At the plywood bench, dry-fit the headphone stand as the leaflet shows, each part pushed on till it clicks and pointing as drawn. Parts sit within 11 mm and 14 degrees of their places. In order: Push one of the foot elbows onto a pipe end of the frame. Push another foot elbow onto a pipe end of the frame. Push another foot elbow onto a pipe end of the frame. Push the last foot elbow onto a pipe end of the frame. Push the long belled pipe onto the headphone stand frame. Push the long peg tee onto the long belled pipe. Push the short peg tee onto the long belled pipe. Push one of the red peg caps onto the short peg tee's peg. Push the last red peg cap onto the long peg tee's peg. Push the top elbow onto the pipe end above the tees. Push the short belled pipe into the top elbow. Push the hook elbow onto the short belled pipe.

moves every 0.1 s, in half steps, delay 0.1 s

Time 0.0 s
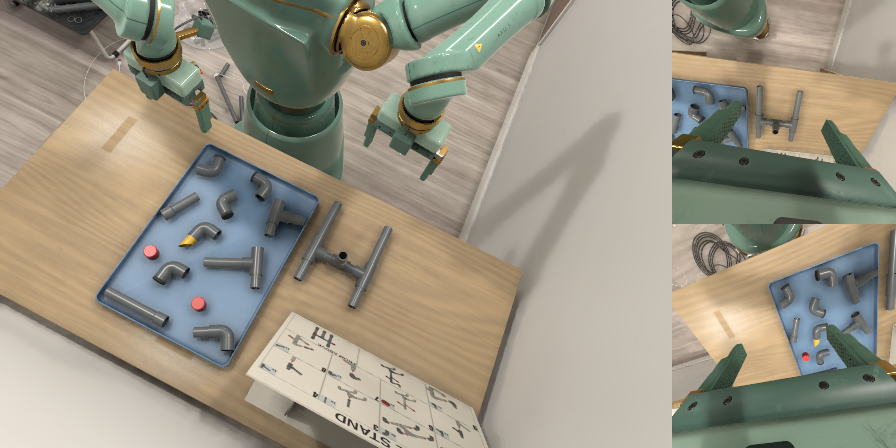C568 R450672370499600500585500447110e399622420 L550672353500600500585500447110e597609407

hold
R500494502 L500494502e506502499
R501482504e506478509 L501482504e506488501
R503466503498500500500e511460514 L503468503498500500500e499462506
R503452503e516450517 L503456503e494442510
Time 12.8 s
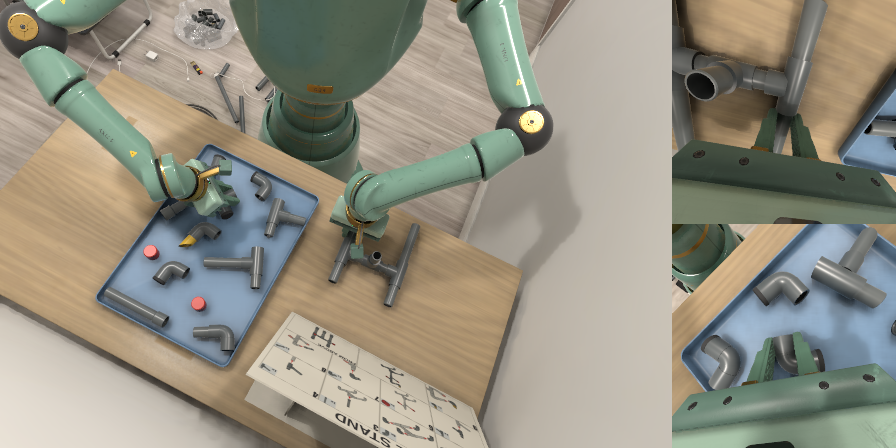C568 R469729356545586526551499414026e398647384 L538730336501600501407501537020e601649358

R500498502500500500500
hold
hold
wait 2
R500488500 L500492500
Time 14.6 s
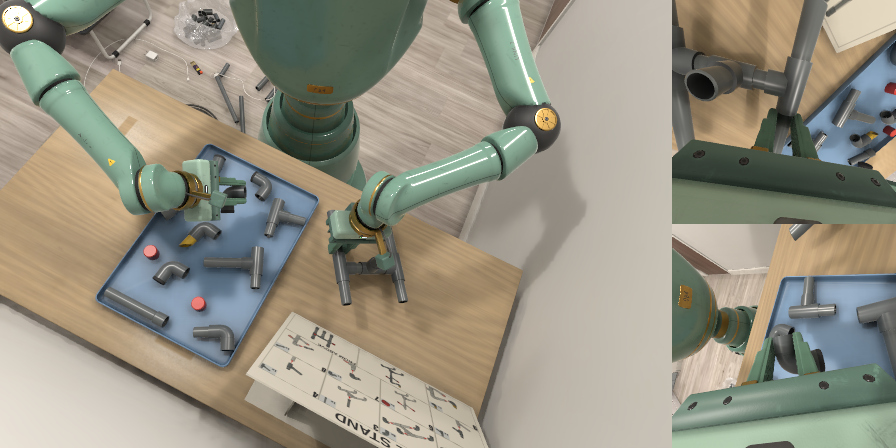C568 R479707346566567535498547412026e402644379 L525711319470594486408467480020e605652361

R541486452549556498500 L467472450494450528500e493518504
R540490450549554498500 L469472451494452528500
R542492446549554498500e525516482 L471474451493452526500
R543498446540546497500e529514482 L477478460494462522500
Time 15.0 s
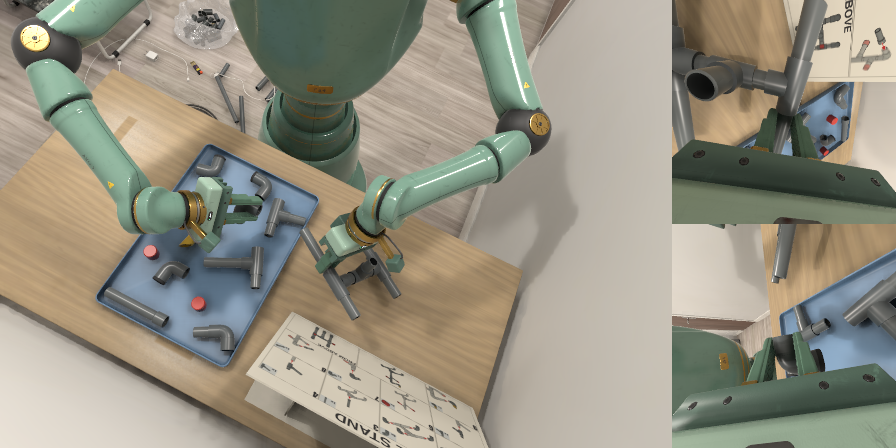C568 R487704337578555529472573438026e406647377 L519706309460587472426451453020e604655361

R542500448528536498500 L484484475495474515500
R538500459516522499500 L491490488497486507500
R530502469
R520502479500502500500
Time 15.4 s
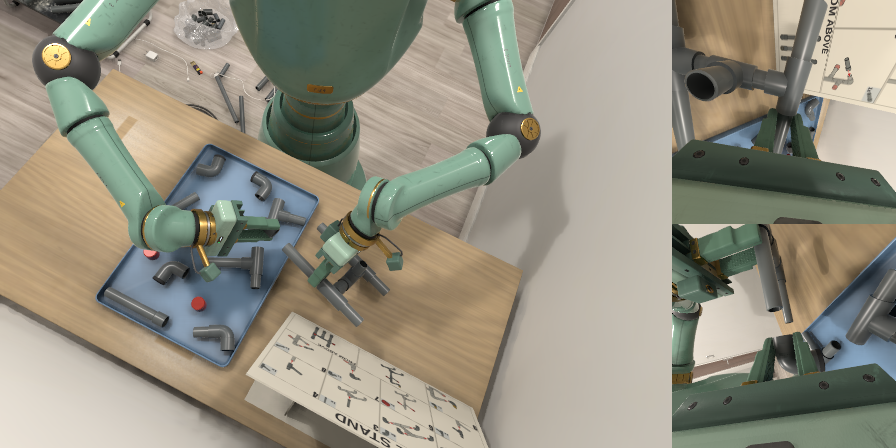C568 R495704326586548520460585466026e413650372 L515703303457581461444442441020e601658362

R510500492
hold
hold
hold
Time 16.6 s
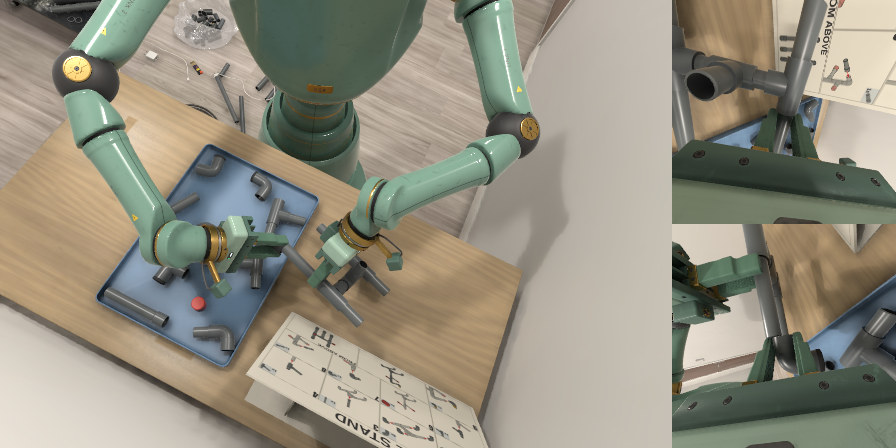C568 R499706319583552518458581460026e420650368 L516703302457581460444442441020e601658361

R512498489
hold
hold
R507498496
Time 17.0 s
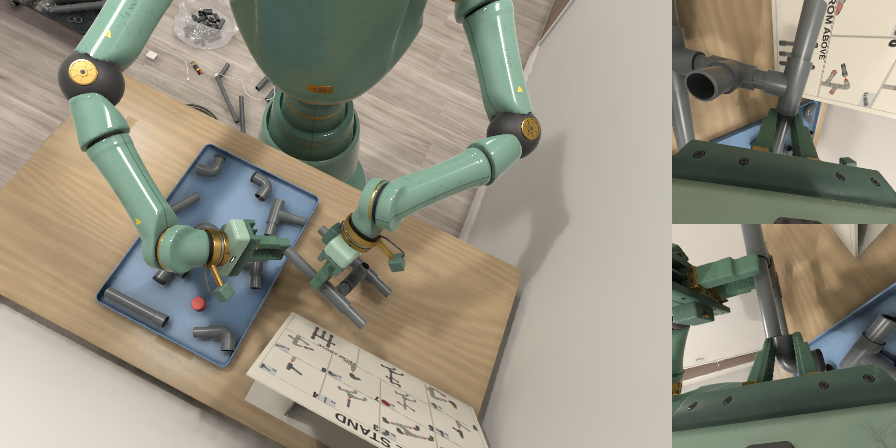C568 R500706318583552519458581460026e422651367 L516703301458581460444442441020e601658361

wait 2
R502498500500502498500
R497498505500500498500
R497498505
R498498502
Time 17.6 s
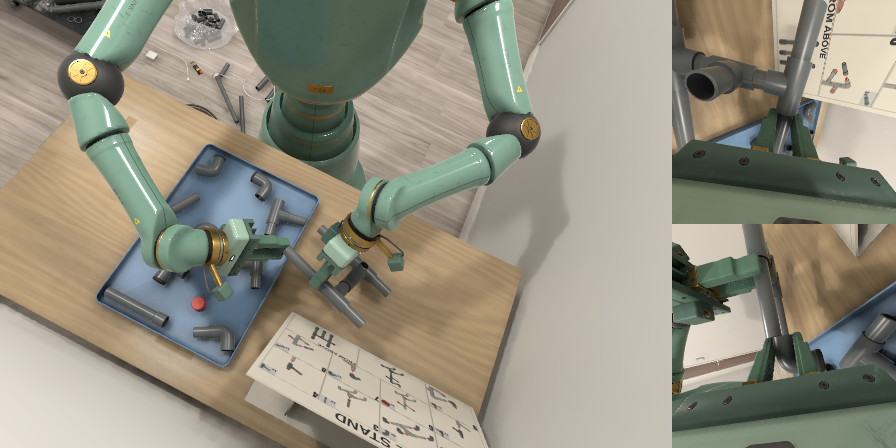C568 R499706319584551519459582459026e421651367 L516703302458581460444442441020e601658361

R500498502498502498500
hold
R500498500500500500500
hold
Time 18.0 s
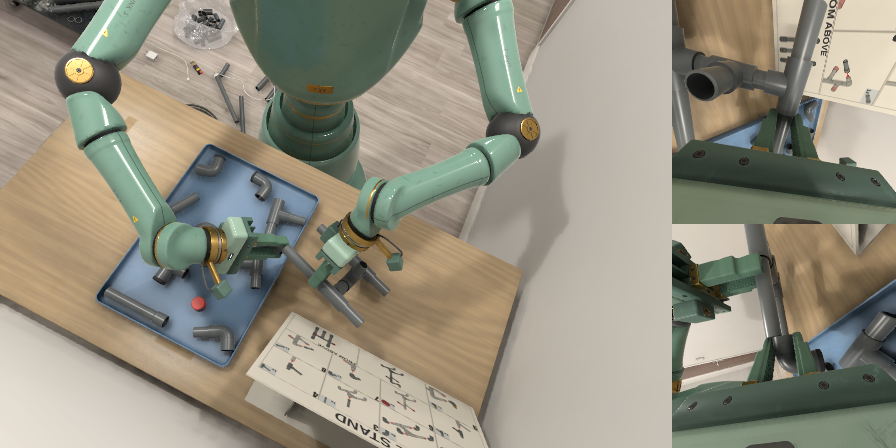C568 R499706319584551519460582459026e421651368 L516703302457581460444442441020e601658361

hold
R499496504493500506500
R498492509484500512500
R497490513479500515500
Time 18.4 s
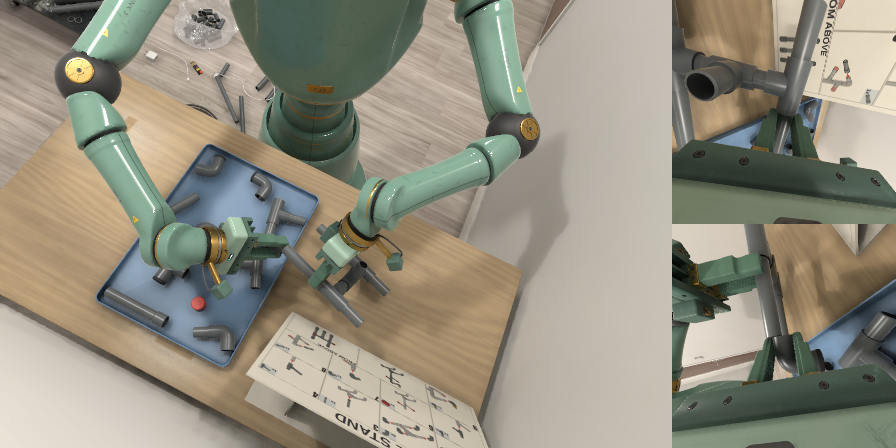C568 R499706319583553518458580457026e420650368 L515703302457581461444442441020e601658361

R495490513479498515500
R496490511486498509500
hold
hold
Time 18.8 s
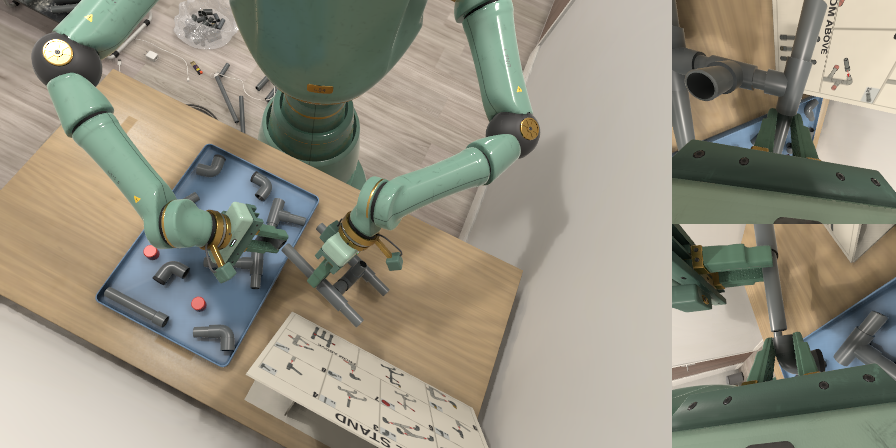C568 R498704321577563510451569446026e414644370 L515703303457581461444442441020e601658361

hold
R493500508
R485498516500498500500
R471496527498496500500
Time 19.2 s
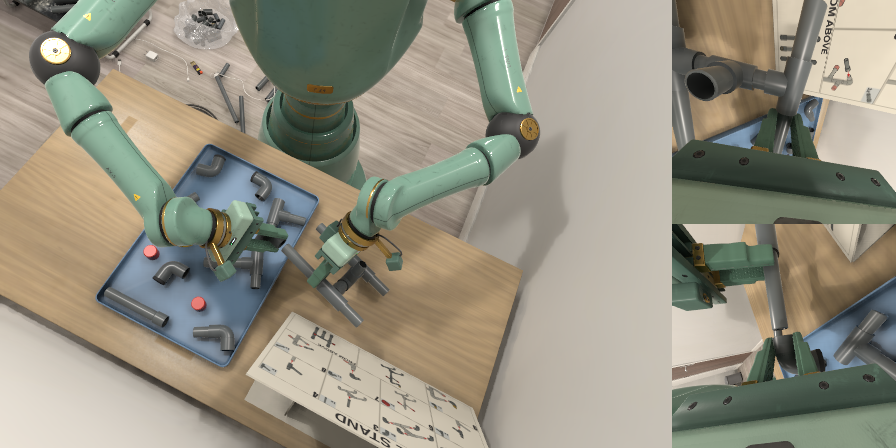C568 R498704322577563510451569446026e414644370 L515703302457581461444442441020e601658361

R463494537494490499500 L500496500
R454492543482474500500 L500492492499498494500
R449490550472456502500 L502488479499498486500
R448488554464444502500 L501486469500498482500
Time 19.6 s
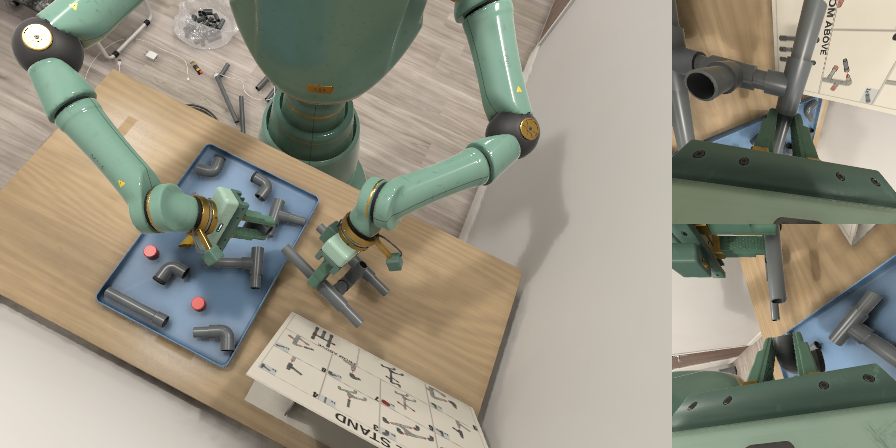C568 R489703330575564514459563434026e405642376 L515703301460582460443443440020e599656360

R449492556460440503500e474474520 L501482465500498480500
R453494555458438503500 L499486478499498486500
R457498556458436503500 L500490492
R463504555460434503500 L502498500500500498500
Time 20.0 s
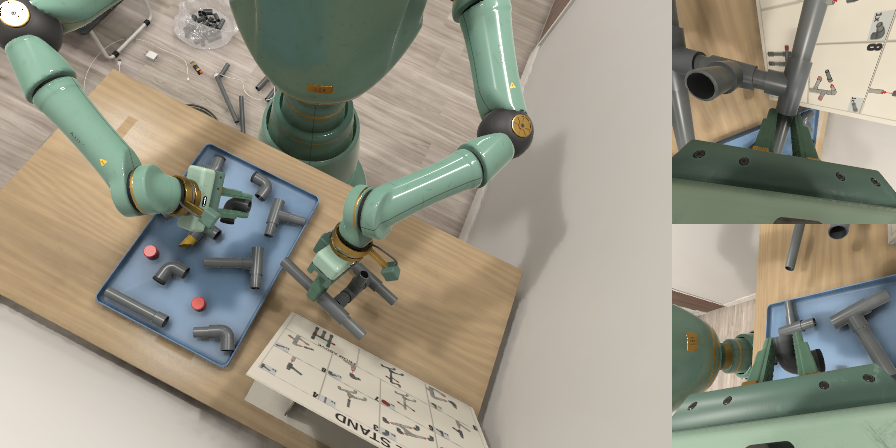C568 R479701340567571523487542410026e400638380 L515700295469586460438450440020e593651357

R468506552460436503500
R474510549460440503500
R479510543462444502500
R487510534472456502500
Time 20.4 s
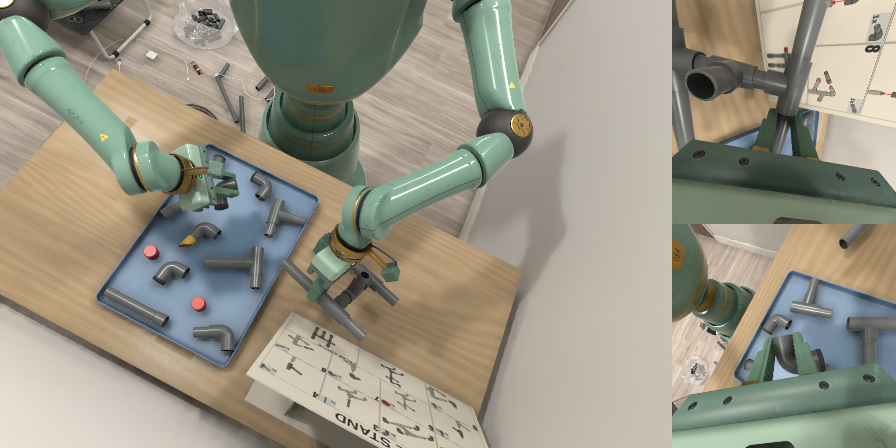C568 R472703351553580528531513406026e396635385 L515700295470586460438450440020e593651357

R492512522482470502500
R499522513490484502500
R501536504496496501500e507510492
R500554502e510520490
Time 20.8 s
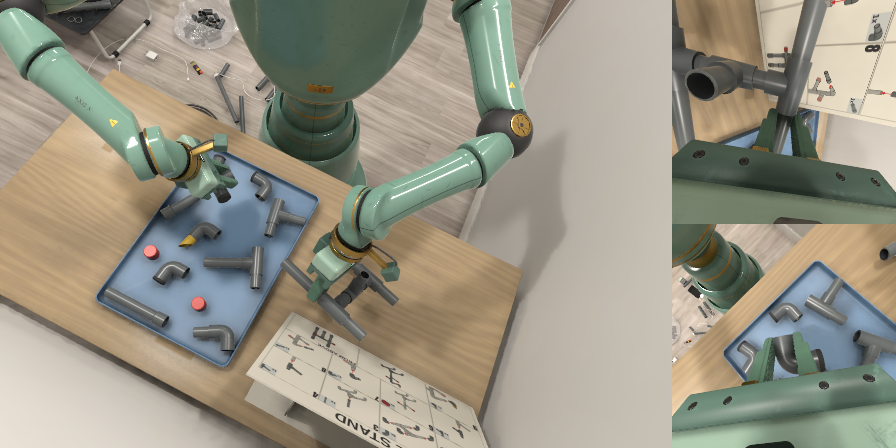C568 R470706356545585527553499415026e395635386 L515700295470586460438450440020e593651357

R500564502e510528492
R500562502e510528492
R500552502
R498540502
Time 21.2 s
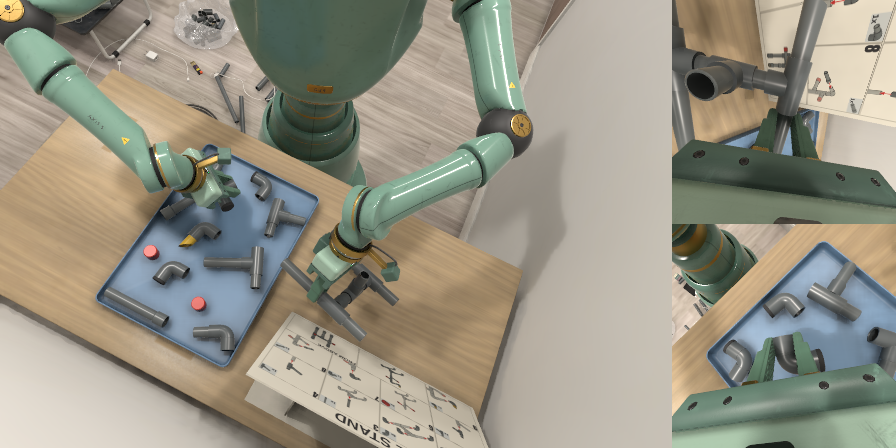C568 R471721356545585527553499415026e398641383 L515700295470586460438450440020e593652357

R500530502
R500520500
R500512502500500500525
hold
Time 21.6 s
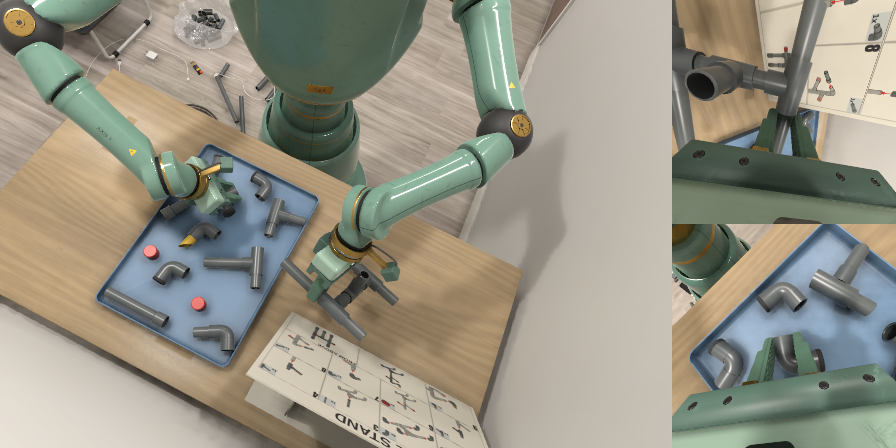C568 R471726356545585527552499415026e399644383 L515700295470586460438450440020e593651357

hold
hold
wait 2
R500498500
R500488500
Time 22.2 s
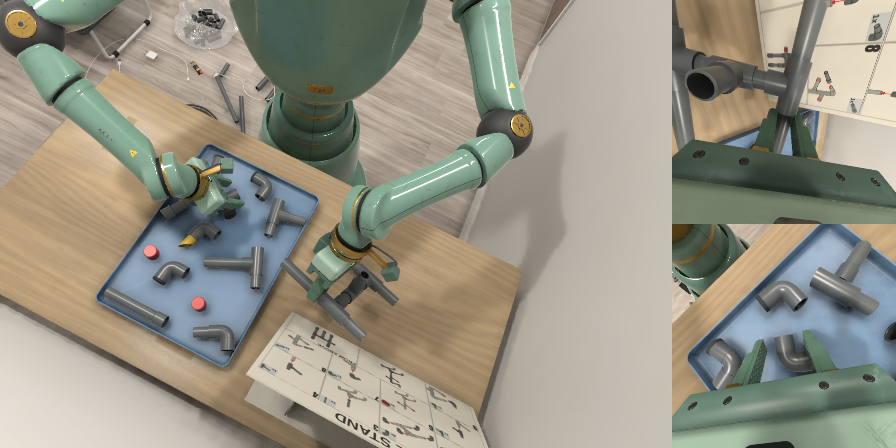C568 R471727356545585527552499415051e399644383 L515700295470586460438450440020e593651357

R500476500
R500458500
R500448502
R500458500
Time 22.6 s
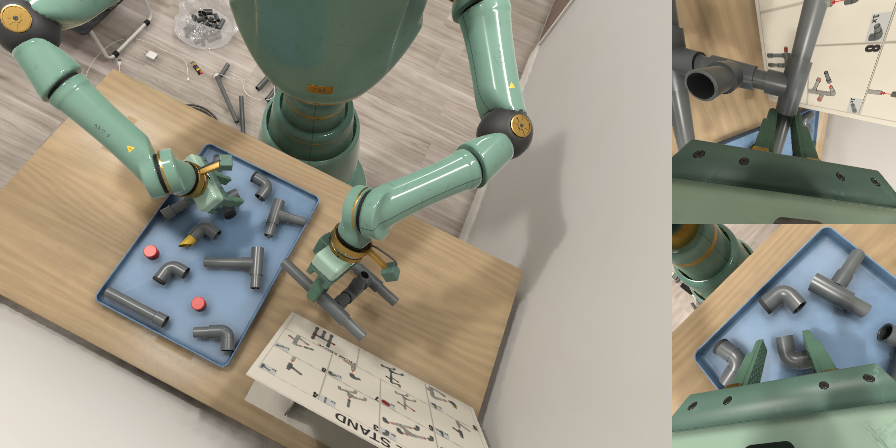C568 R471722356546585527552499415051e398642384 L515700295470586460438450440020e593651357

R500476500
R500490502
hold
hold
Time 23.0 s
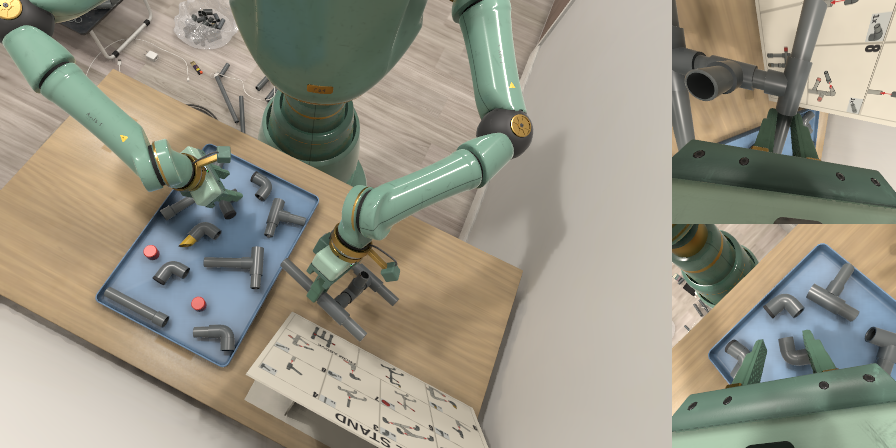C568 R471716356545585527552499415051e396639384 L515700295470586460438450440020e593651357

R491502496
R484506491498500500500
R481516490498502502500
R486528493
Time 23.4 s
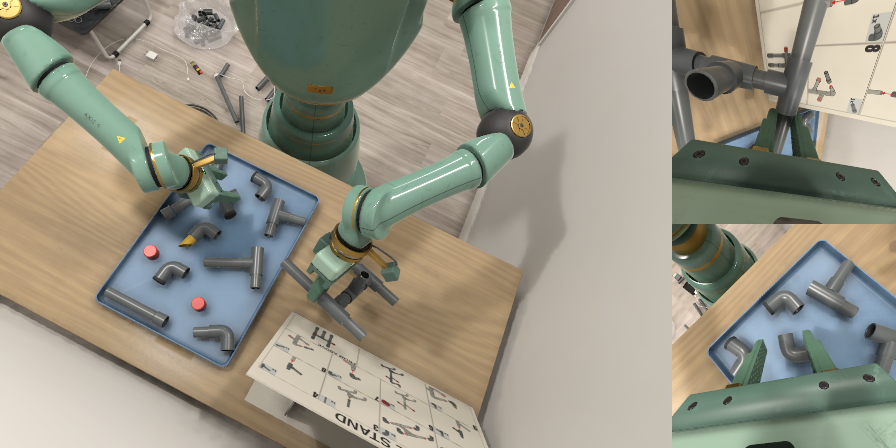C568 R469717355545585527552499415051e396639385 L515700295470586460438450440020e593651357

R502540502
R516548509
R519542512
R517530511
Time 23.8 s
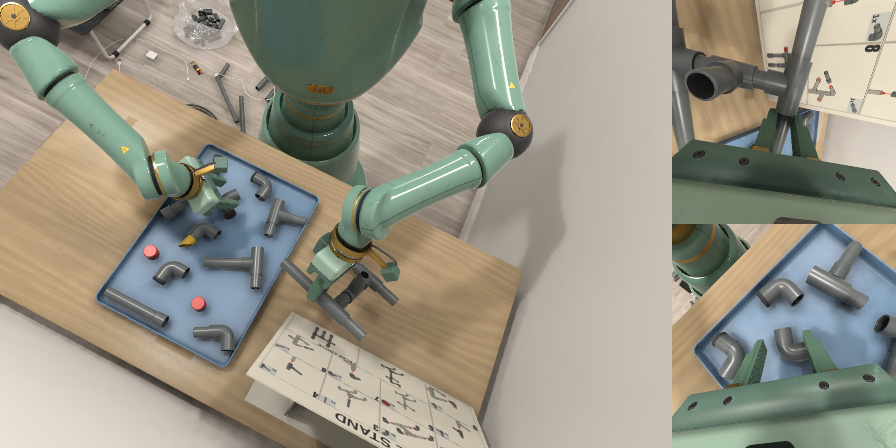C568 R469725355545585526552499414051e398643384 L515700295470586460438450440020e593651357

R510516508
R505508505
hold
hold
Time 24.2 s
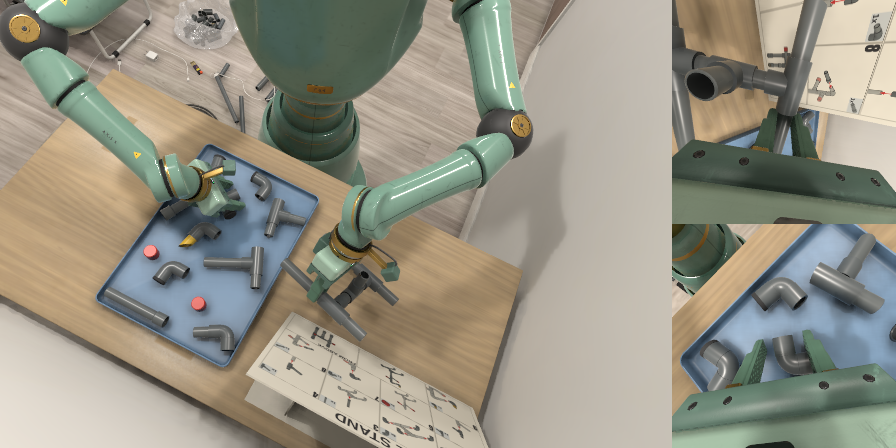C568 R471729356545585526552499414051e399646383 L515700295470586460438450440020e593651357

R498498500498500500460
R498498500498500500460
R500498502500500500460
R500498502500500500474
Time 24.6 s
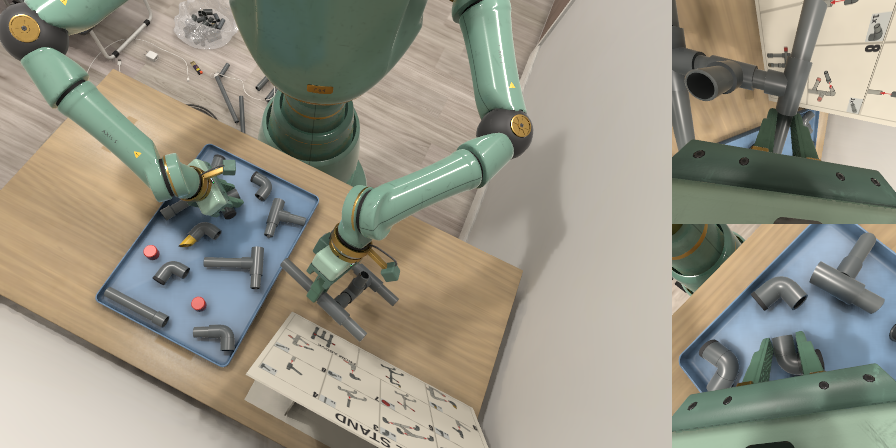C568 R471729356545586526552499414026e399646383 L515700295470586460438450440020e593651357

hold
R500500500
hold
hold
R500486502 L513498505500498500500
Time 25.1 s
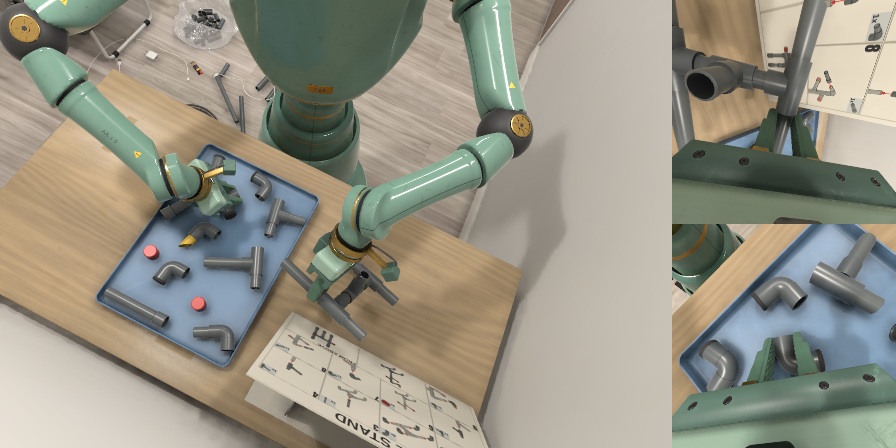C568 R471729356545586526552499414026e399646383 L515700295470586460438450440020e593651357

R500470500 L527500511501496504500
R500448500 L551502520502492508500
R502434500502502500500e489462504 L567506526503488512500
R507434494510508500500 L567504524501490512500
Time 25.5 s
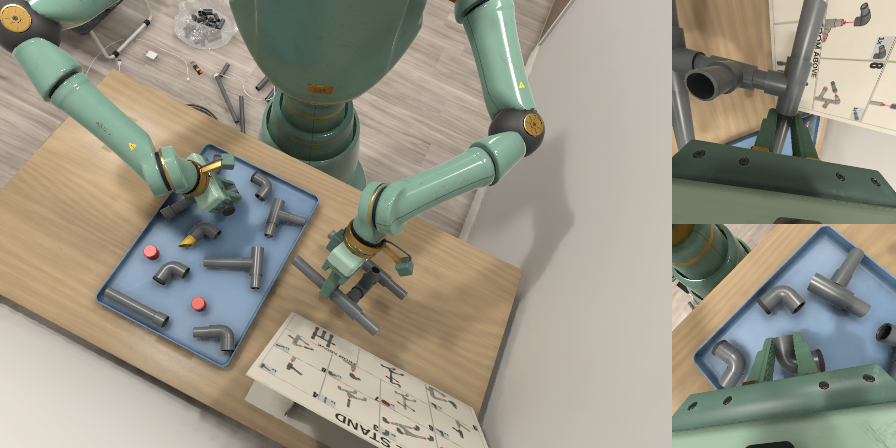C568 R471722356545586525551498414026e398643384 L523701298468585459443448437020e600653359

R511444485518516500500 L553504519502492508500
R518458471531532500500 L529502510501494504500
R528466459543544501500 L511500504
R539472453551550499500 L502500502
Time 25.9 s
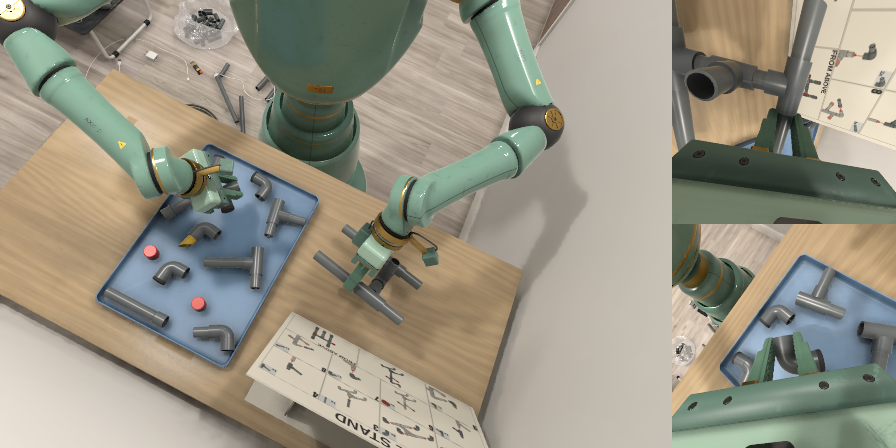C568 R475710350551579533531519407026e401638380 L532702301465584457449445434020e612656365

R548474449551554499500
R554476447551554501500
R560480446549554502500
R569482442549556500500
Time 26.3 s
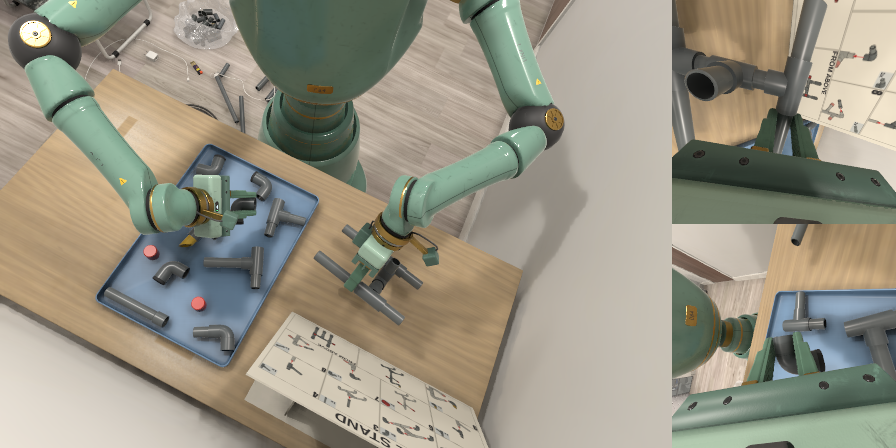C568 R486705338565566538495554416026e410642372 L532702301466584457449445434020e612656365

R575486441549556500500
R580490442547552500500
R580494444543546501500
R571498450531534500500
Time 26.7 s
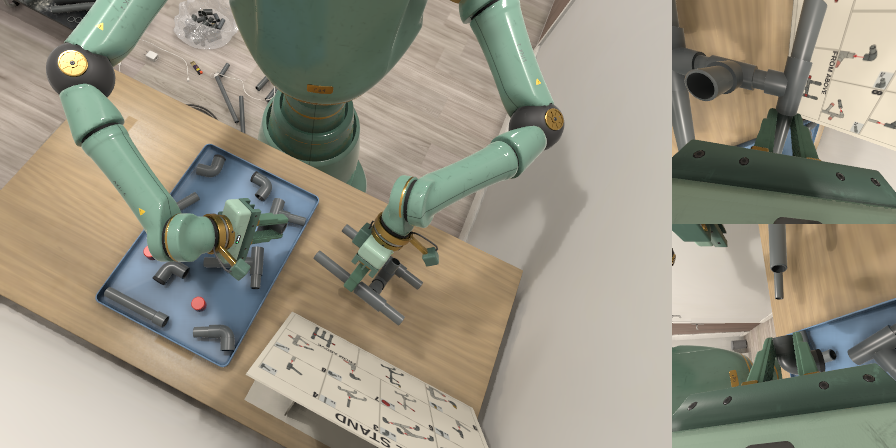C568 R503703326578553532468579447026e423648365 L532702301466584457449445434020e612656365

R559500459516522501500
R539500473506512501500
R525500482
hold
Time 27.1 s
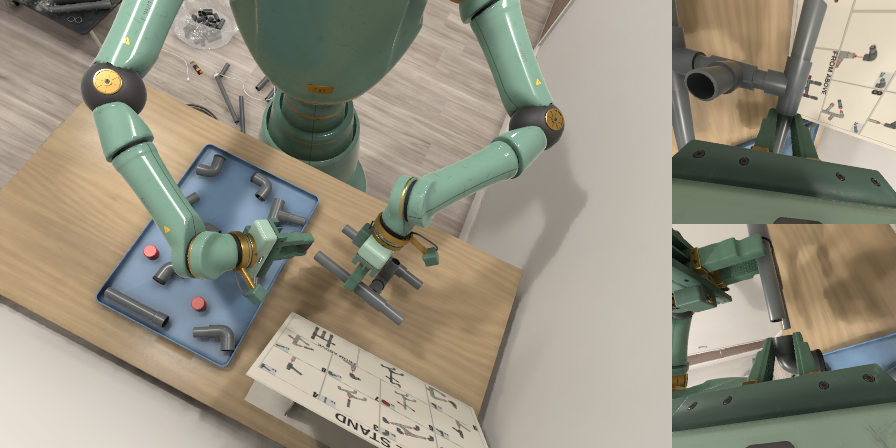C568 R512702319582550528464583458026e431650363 L532702301465584457449445434020e612656365

hold
R500500502
hold
hold
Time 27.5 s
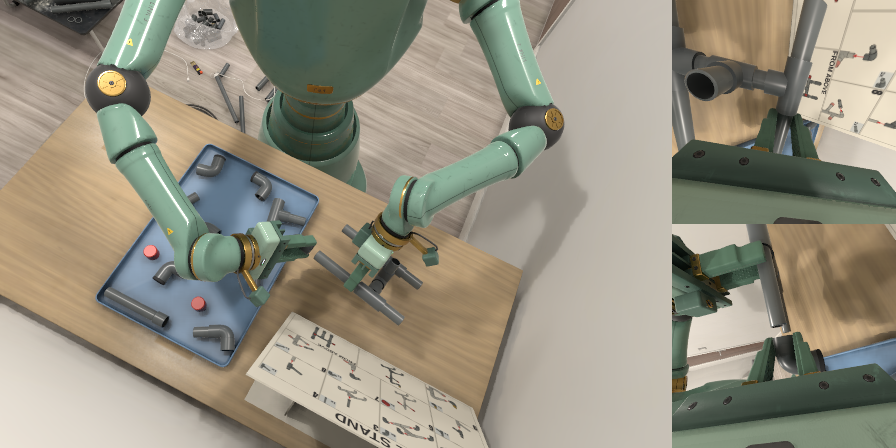C568 R512703319582550528463583457026e433650362 L532702301465584457449445434020e612656365

R505496495501498496500
R512494489501496494500
R514496489501496496500
R512498491
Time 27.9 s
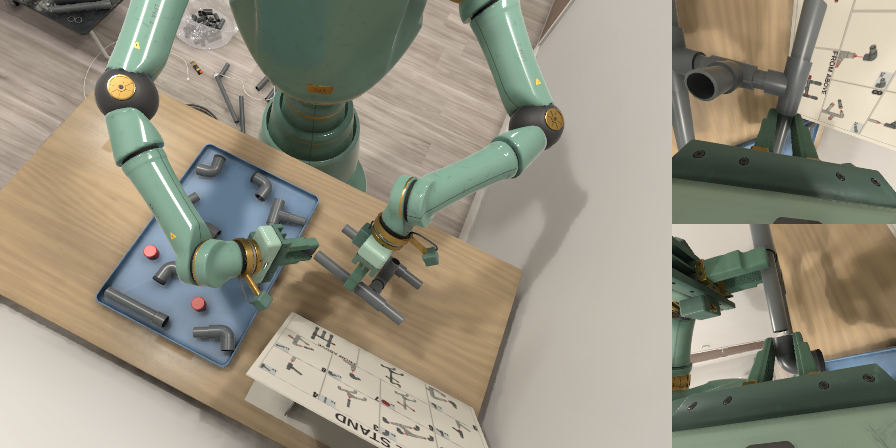C568 R514702317582548530467584457026e436651361 L532702301466584457449445434020e612656365

R510498492
R509498494
R507498496
R504500499
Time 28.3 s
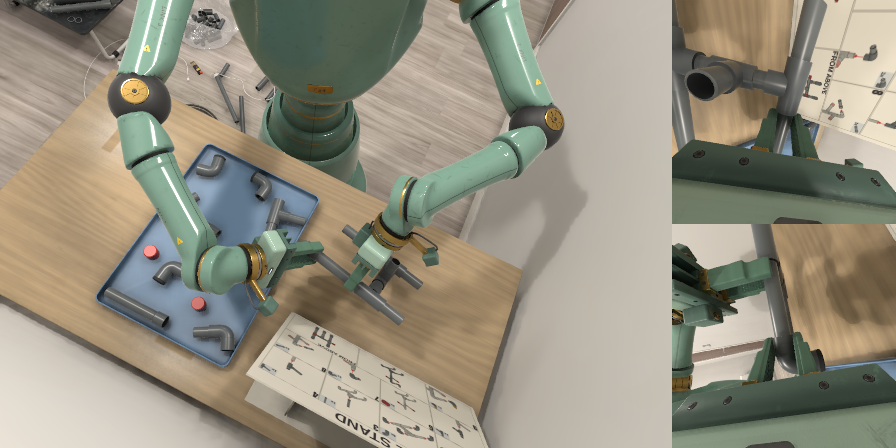C568 R516702315582548531467584457026e441652360 L532702301466584457449445434020e612656365

hold
hold
R506500499
R509500496500502498500 L500498502
R511500494
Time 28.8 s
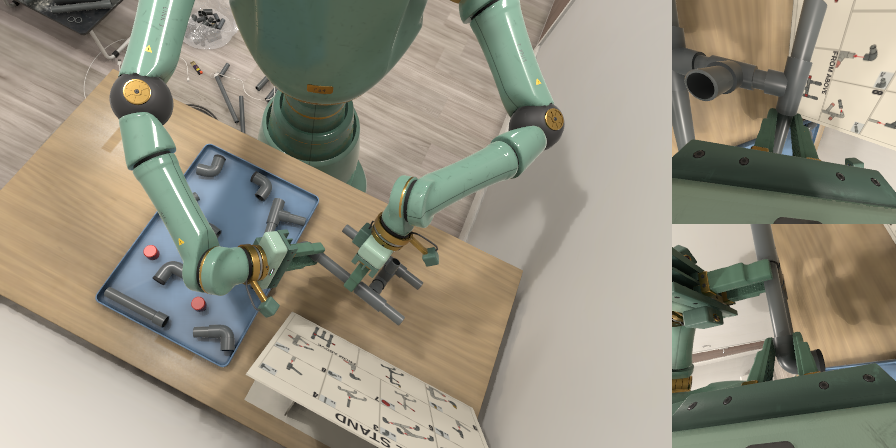C568 R517702315583548530467584457026e442652360 L532702301466584457449445434020e612656365

R513500493
R515500493498502500500 L495496505502500502500
R519502494 L491496508502502502500
R519502494498502498500 L484496512503504503500
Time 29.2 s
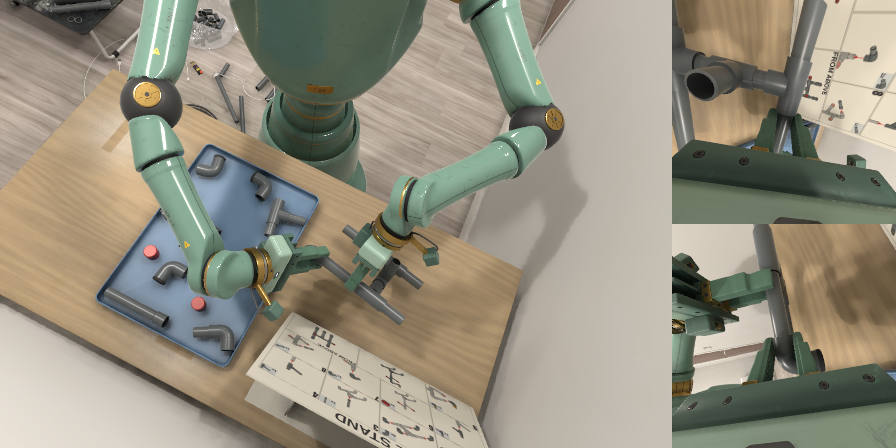C568 R519702313583547529467584457026e445653360 L533702301466584458449446433020e612656365

R519502494498504498500 L481496514
R518502496 L479494517
hold
R506498501500500500500 L484494512501504506500
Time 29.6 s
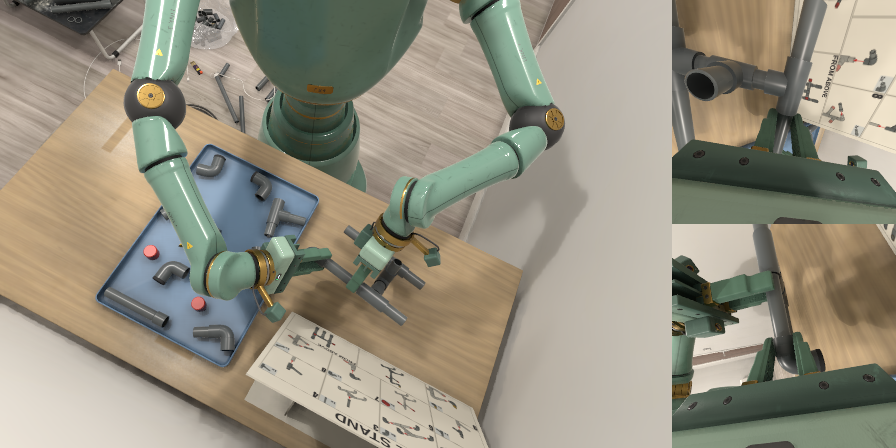C568 R520703313584547529467584457026e446653360 L534702301467584457449446433020e612656365

R495496505500498502500 L491494506501504504500
R493496506 L495496503
R493498506 L498496500500502500500
hold
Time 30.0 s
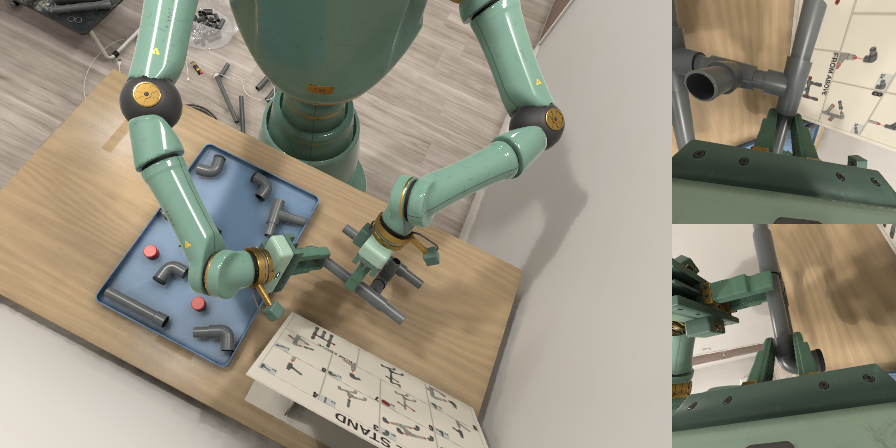C568 R519702313583548529467584457026e445652360 L533702301466584457449445433020e612656365

hold
hold
R498500502 L502498502
R500500502500498500521 L500498502
hold
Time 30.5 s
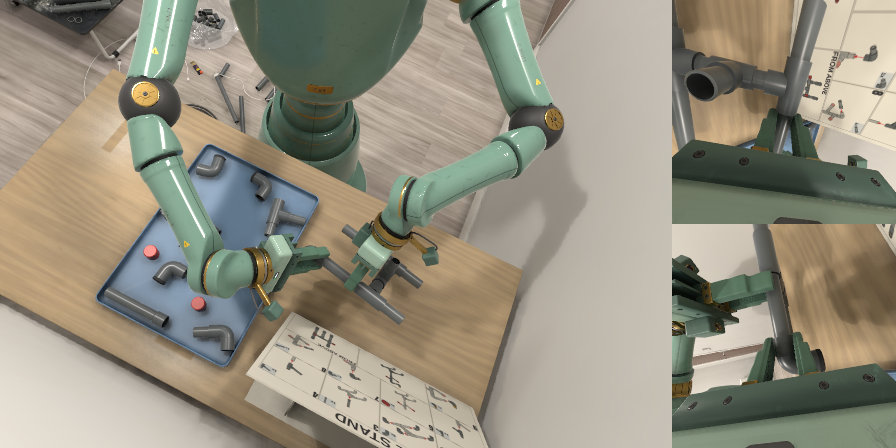C568 R519702313583547529467584457026e445652360 L533702301466584457449446433020e612656365

R500498502500500500500
hold
R498498500
R491494496
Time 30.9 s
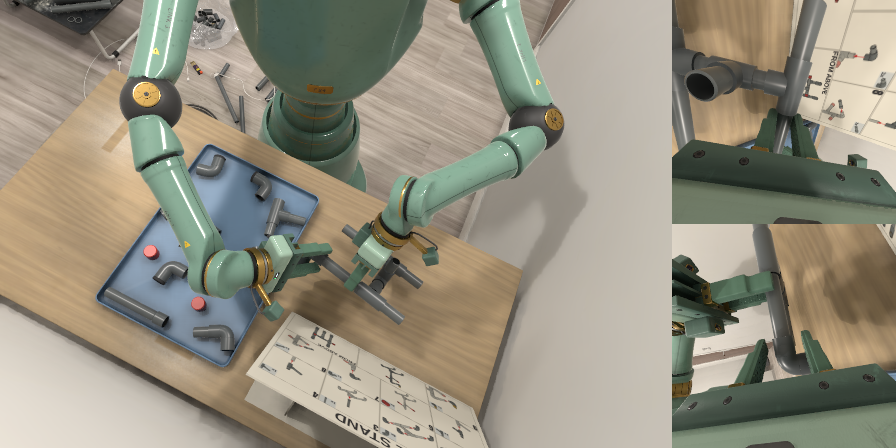C568 R519702313583547529467584457047e445652360 L532702301466584457449445434020e612656365

R482486492
R466476485
R455472481498498500504
R449480482495496505500 L502496502498502500500
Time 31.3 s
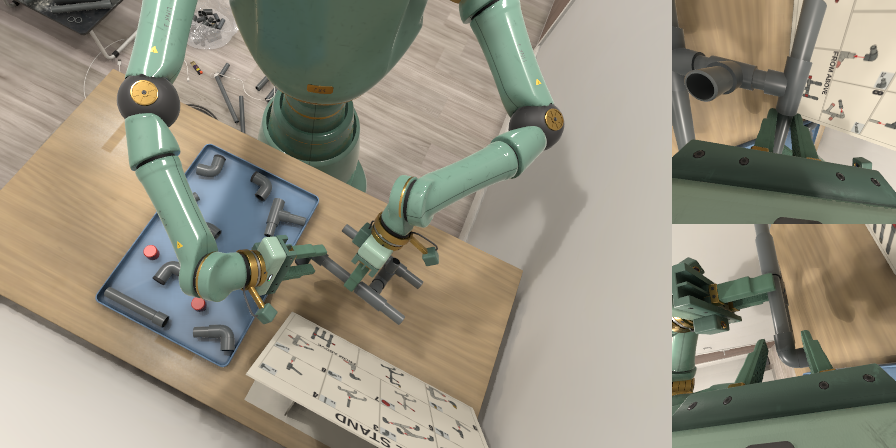C568 R514699310583548529467584457047e444650359 L532702301466584457449445434020e612656365

R447494491491494514500 L505492503494508499500
R426510498482488529500 L512486508485520499500
R400526503472482543500e451446500 L519478510477532499500
R382534505466478550500 L523474513471538498500
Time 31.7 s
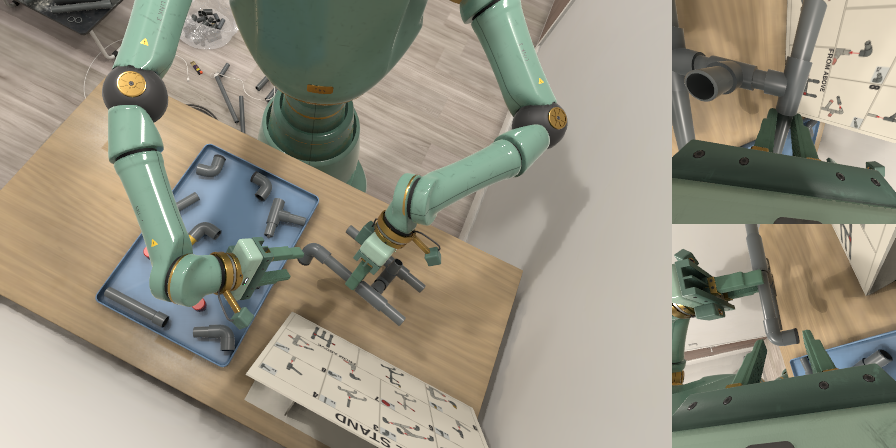C568 R502698308576558529460577449051e440646359 L534701302463581455444442440020e614656366

R372538505465476555500 L523472513469540499500
R368540506465476557500 L519476512473534500500
R366540506463476557500 L514482509482526500500
R371542507465476555500 L509490504489514498500
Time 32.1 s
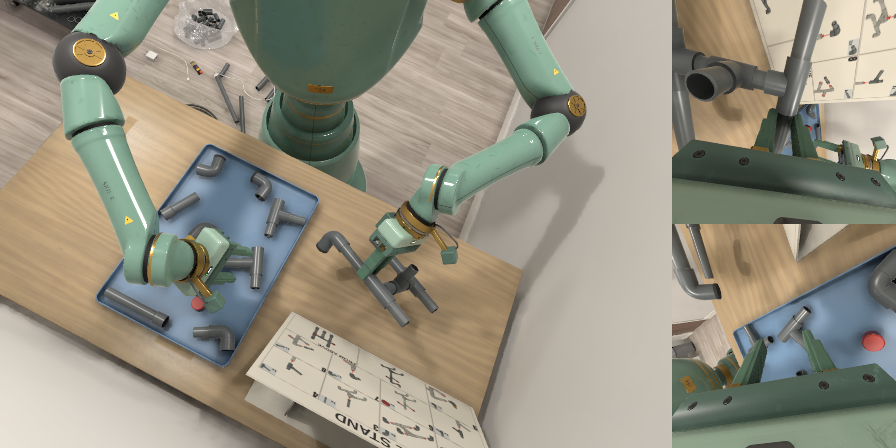C568 R476706309543588520447542426051e427634362 L538696304450572451432433471020e624655373

R379540508466478552500 Le506492501
R406530508474482540500
R438518505483488526500e475492516
R468510503491494514500e486502509
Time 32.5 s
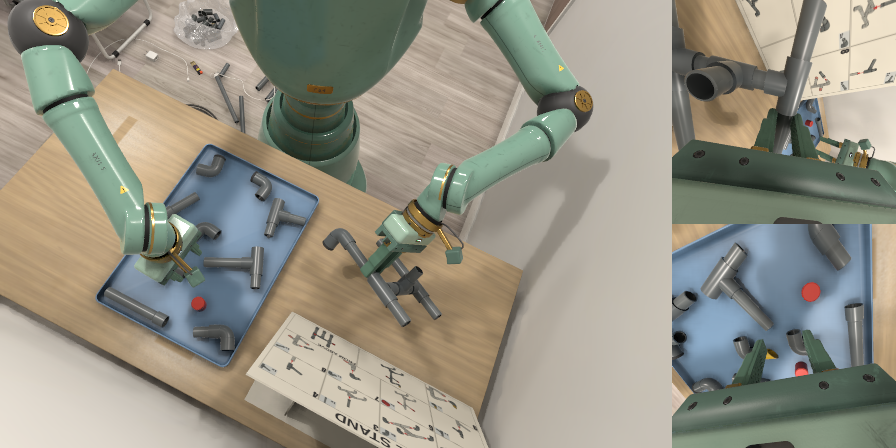C568 R451715311507600501452505413051e417626367 L539695304448570451430432479020e627654374

hold
hold
hold
hold
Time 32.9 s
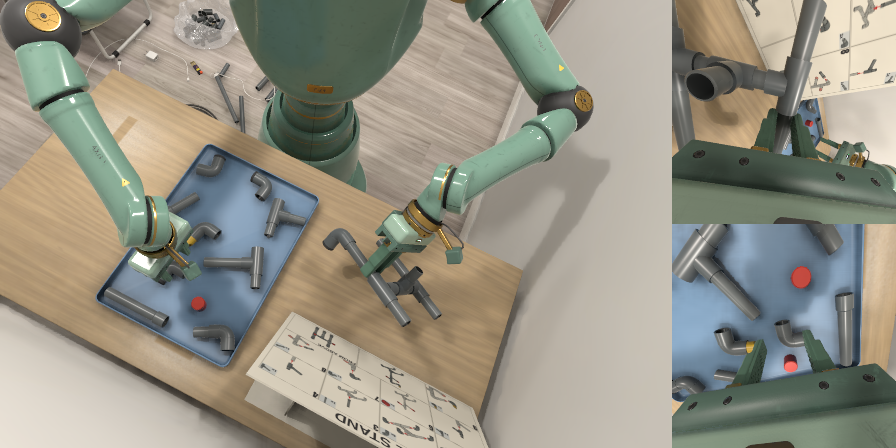C568 R447716311501600498454498411051e415626368 L539695304448570451430432478020e626654374

R498508502
R497520503500500502500
R497538503
R498552502
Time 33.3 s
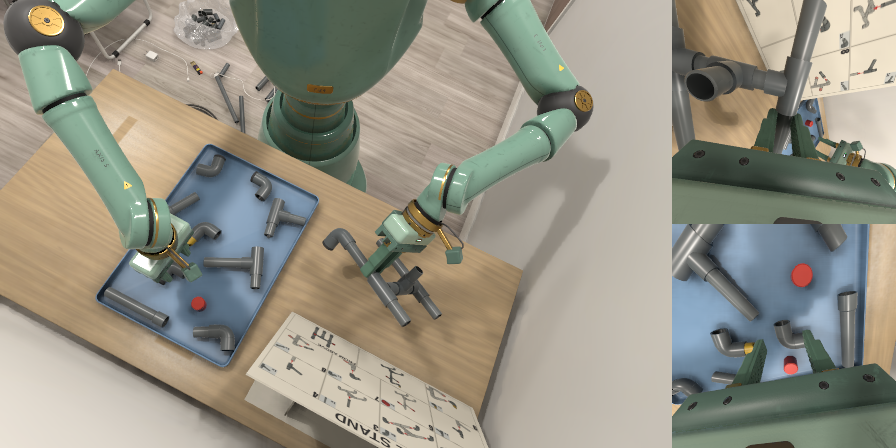C568 R446720311500600498454498411051e416629367 L539695304448570451430432478020e626654374

R498554500
R500544500
R500528502
R500514502
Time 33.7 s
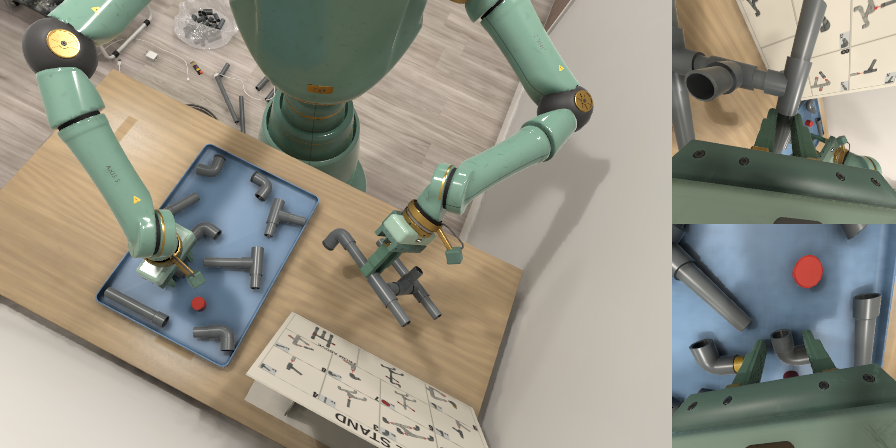C568 R446730311500600498454498411051e418635366 L539695304448570451430432478020e626654374

R500504500
hold
hold
R500498502500500500460
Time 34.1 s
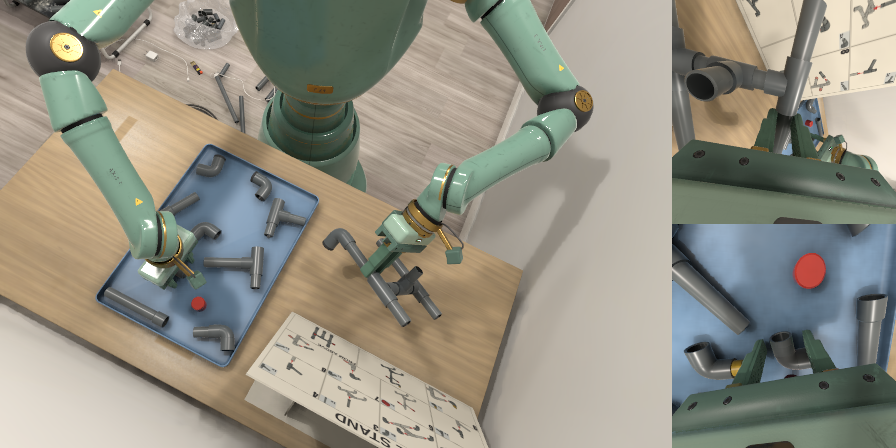C568 R446731311500600498454498411051e418636366 L539695304448570451430432478020e626654374

R500498502500500500460
R500498500500500500467
hold
hold
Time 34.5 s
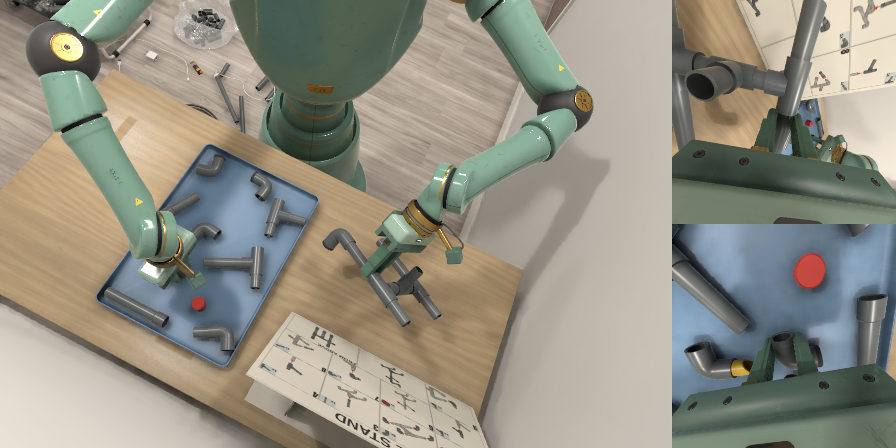C568 R446731311500600498454498411026e418636366 L539695304448570451430432478020e626654374

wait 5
R500486502 L502496498496506499500
R500470500 L505494493489514498500
R500446500 L508490488481524498500
R503432503502500500500 L509488486473532498500
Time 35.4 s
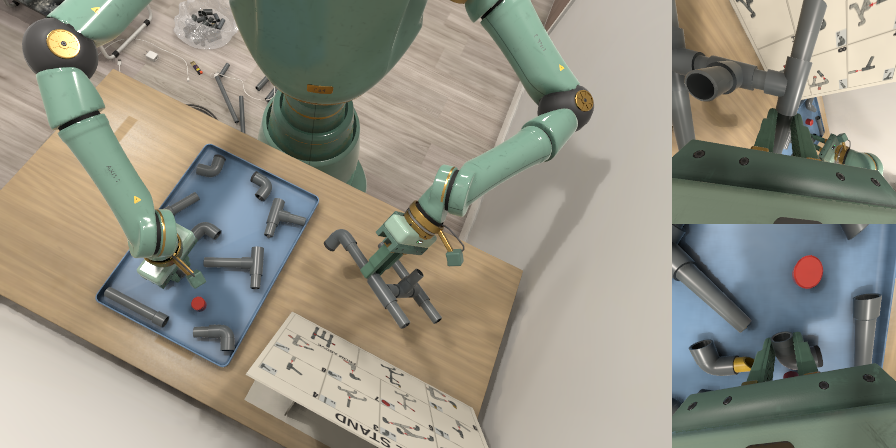C568 R446728311500600498454498411026e417634366 L539694304446568451429432484020e627654374

R512426510510504498500 L507488486469538497500
R527428519522512495500 L506488490466540495500
R548430531539522492500 L503488497466540495500
R565426545555530488500 L502492502466542495500
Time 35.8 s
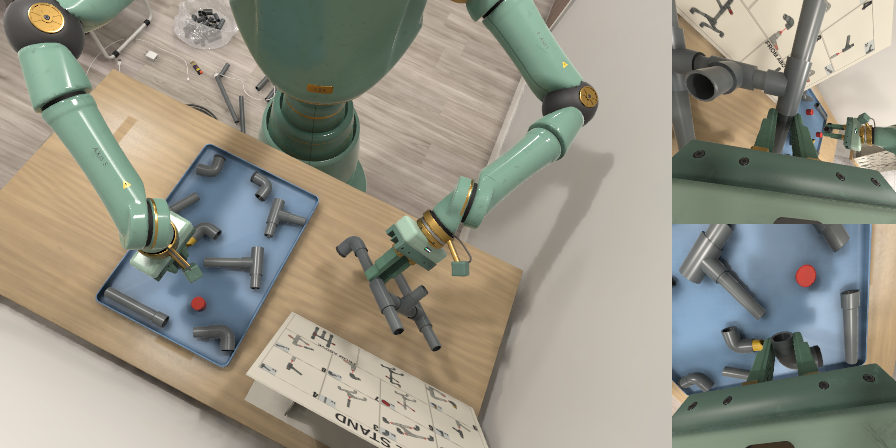C568 R449713313502600505450505413026e416626367 L541692301434559454428434518020e629653376

R575424553563534486500 L500494508467542497500
R579422554565536486500 L497494513467542497500
R582422556566536486500 L494496520466542495500
R579426554566536486500 L491496526466542495500
